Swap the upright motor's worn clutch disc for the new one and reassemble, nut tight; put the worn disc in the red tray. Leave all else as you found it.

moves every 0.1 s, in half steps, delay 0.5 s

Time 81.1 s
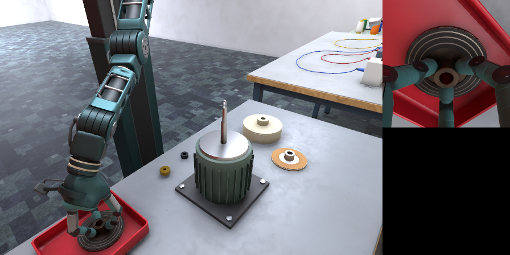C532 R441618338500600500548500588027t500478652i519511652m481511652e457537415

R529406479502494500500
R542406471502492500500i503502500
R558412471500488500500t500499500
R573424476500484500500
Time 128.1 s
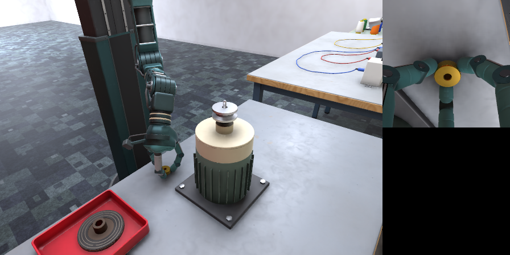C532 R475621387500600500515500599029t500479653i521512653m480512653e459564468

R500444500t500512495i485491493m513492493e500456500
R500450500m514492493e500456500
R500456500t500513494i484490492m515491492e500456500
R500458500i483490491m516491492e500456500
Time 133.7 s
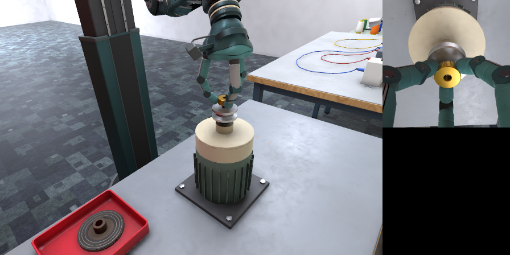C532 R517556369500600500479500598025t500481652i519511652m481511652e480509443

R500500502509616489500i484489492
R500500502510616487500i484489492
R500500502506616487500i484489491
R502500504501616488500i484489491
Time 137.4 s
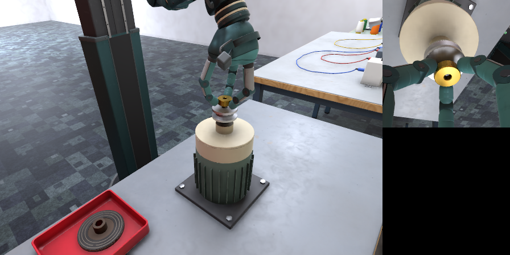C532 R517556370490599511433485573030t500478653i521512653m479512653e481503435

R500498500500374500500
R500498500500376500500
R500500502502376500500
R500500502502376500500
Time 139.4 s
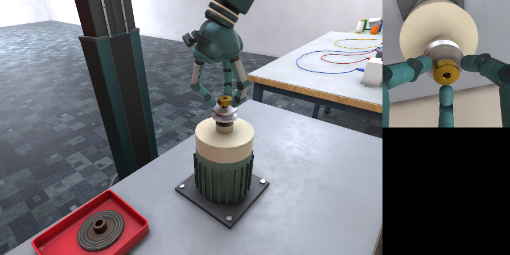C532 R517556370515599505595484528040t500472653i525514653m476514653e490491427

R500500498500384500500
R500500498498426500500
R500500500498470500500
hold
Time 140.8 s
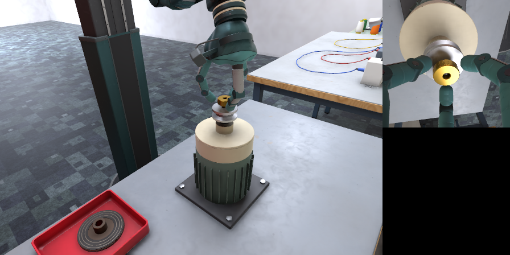C532 R517556370496599514473486595040t500472653i525514653m476514653e482503436

R500500500502504500500t500503499i496497498m504498499
R500500500500514500500t500505497i492495496m508496496
R500500502500554500500t500509495i488493493m512493493
R498500500500596500500t500512495i487492493m514492492
R498498500500620500500i488493494m513492493
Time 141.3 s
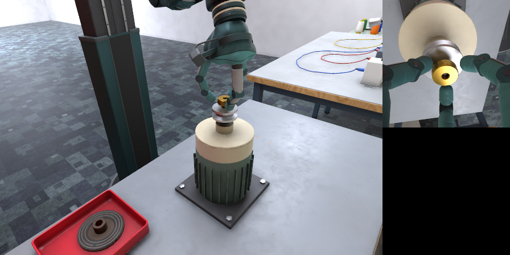C532 R517556370496599514473486595038t500473653i524514653m477513653e482504436

R498498500500626500500
R498498502500626502500
R498498502500624502500
R498498502500624500500
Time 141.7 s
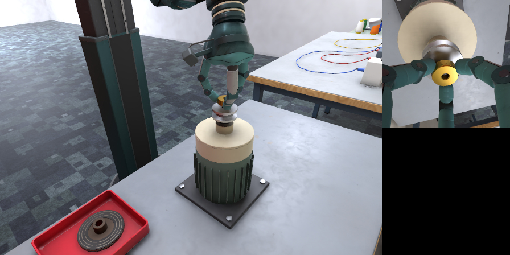C532 R517556370500599515499485599027t500477652i518510652m481511652e483503436

R498498502500624500500
R500498502500626500500
R500498502500626500500
R500498502500626500500
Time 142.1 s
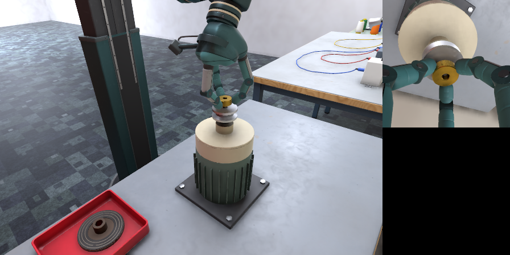C532 R517556370512599510576485563026t500478652i518510652m481511652e488498432

R500498502502624500500
R500498502500624500500
R500498502500626500500
R500498502500626498500m513491493
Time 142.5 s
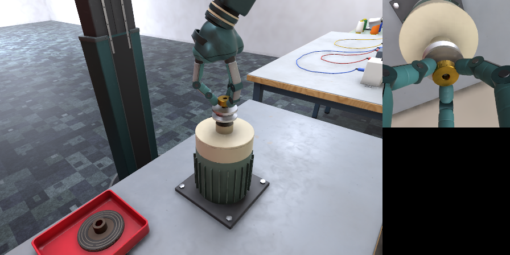C532 R517556370515599497597485480026t500478652i518510652m482511652e491488425

R500498502500624498500m513491493
R500498500500626500500m513491493
R502498500498626500500m512491493
R502498500498626500500i488492494m512491494
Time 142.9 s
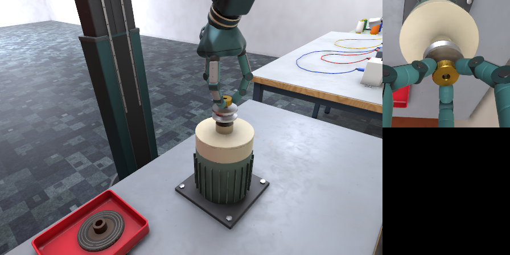C532 R517556370508599487555485418026t500478652i518510652m481511652e491477418

R500498500498626498500i488492494m512491493
R500500500498626498500i488492494m512491494
R500500500496626500500i488492494m512491494
R500498500496626500500i488492494m512491493
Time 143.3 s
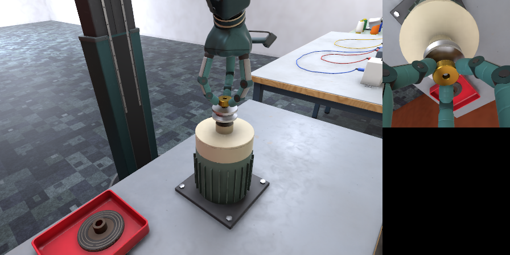C532 R517556370493599487460485409026t500478652i518510652m482511652e486484420

R500498498498626500500i488492494m512491493
R498500498498626500500i488492494m512491493
R498498498496618502500i488492494m512491493
R500498500496576502500i489492494m512491493
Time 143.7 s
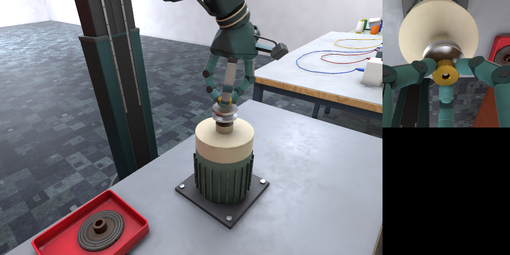C532 R517556370485599497405485474026t500478652i518510652m482510652e481495426

Ri489492494m512491493
Ri489492494m512491493
R500498500498500500500i489492494m512491493
Rt500508497i491494496m509493495
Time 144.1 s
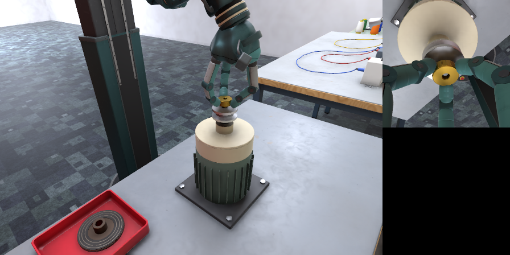C532 R517556370488599511420484558026t500478652i518510652m482510652e480502432

Rt500503499i497498499m503498499
R500498500498498502500t500499500i501500500m499500500
R500498500500494502500t500499500i501501500
R500500500500486500500t500498500i502501500m499501500
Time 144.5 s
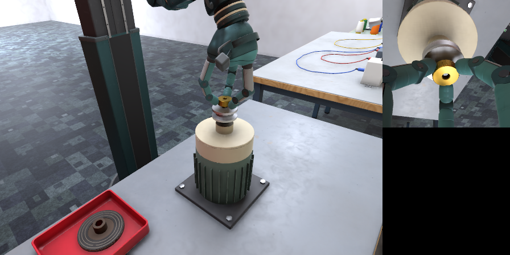C532 R517556370490599512435484575026t500478652i518510652m482510652e481503434

R500500500500446500500t500498500m498501500
R500500502500404500500t500497500i502501500m497501500
R502498502500380500500
R502500502500376498500i502501500m498501500
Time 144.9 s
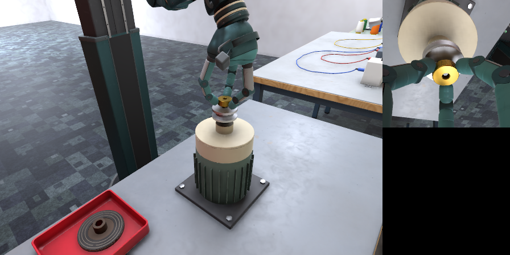C532 R517556370490599511435485575028t500477652i519511652m481511652e481503435

R500500500500374498500i502501500m498501500
R498500500500376500500
R500498500500376500500
R500500502500374500500i501501500
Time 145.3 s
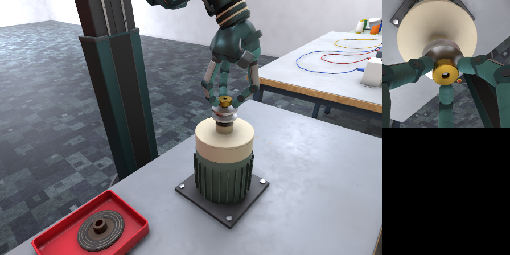C532 R517556370485599506408484537034t500474652i521512652m479512652e480502433

R500500502500374500500
R498500502502376500500
R498498500502376500500
R500498500500376500500
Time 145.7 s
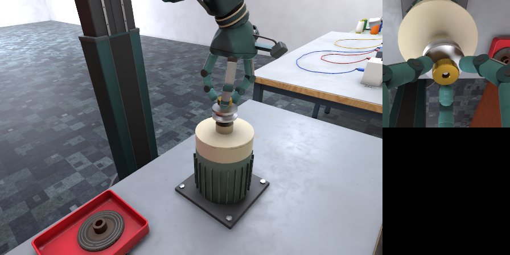C532 R517556370486599494409484461037t500473652i523513652m477513652e481496427

R500498500500376500500t500499500
R500500500500374500500
R500498500500374500500
R500500502500376500500
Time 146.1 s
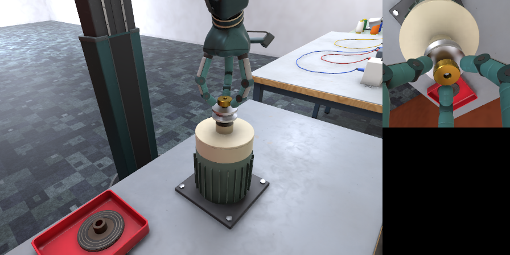C532 R516556370497599485484485402038t500473652i524514652m476514652e486485420

R498500500500376502500
R500500498500376502500
R500500498500376502500
R500500500500376500500
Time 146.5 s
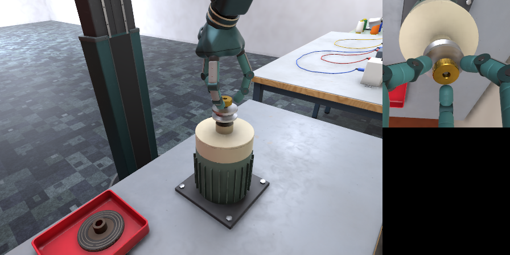C532 R517556370511599489567484427039t500472652i524514652m476514652e491478419

R500502500500374500500
R502500500500374500500
R502500500500376500500
R500500500500376500500
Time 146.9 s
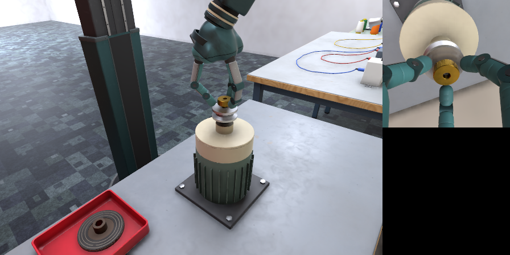C532 R517556370515599501599485506039t500472652i524514652m476514652e491488425

R500500500498376500500
R500500500498384498500
R500500498498424500500
R500500498500470500500
